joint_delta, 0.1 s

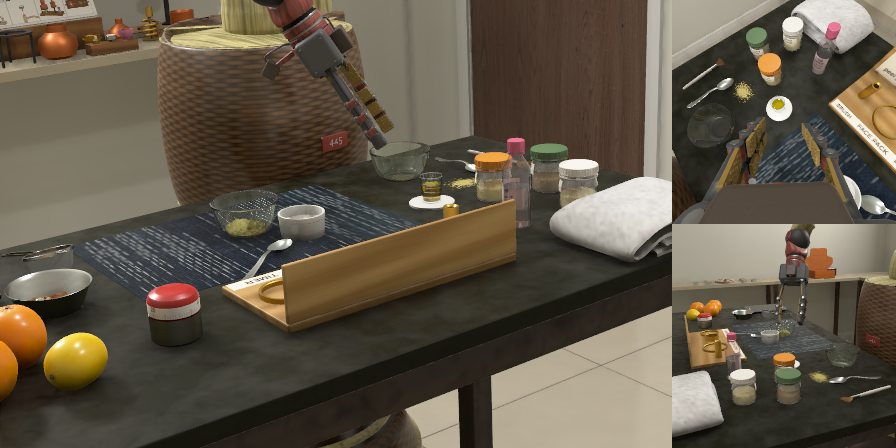R joints 37 -3 59 102 62 35 -137, 444 -132 129, 35 37 -86, 71 -71 -2, 58. Torso joints 251. Camera 1656 -1291 540, -71 63 -32, 68 73 -6

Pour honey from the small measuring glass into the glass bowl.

R475512561450564519407500
